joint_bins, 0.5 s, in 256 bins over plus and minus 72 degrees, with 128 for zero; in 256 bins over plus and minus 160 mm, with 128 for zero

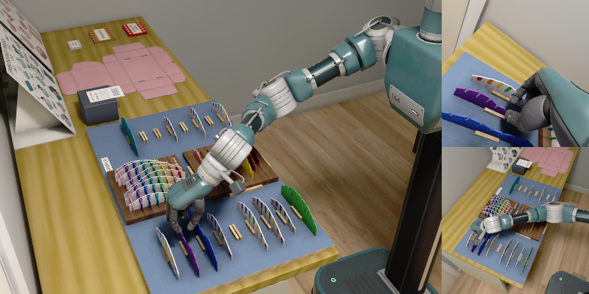R joints 66 6 -61 64 24 -74 53, 722 52 87, 9 0 -100, 99 -5 9, 4, tips 15 33 124, 16 60 126, 6 44 74, -10 41 66, -21 40 59. Torso joints 657. Camera 956 888 947, -29 -75 -59, -93 37 -1

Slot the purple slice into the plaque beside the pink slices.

128 127 128 126 128 129 128 10 128 128 128 128 128 128 128 128 128 128 128 128 128 128 128 128
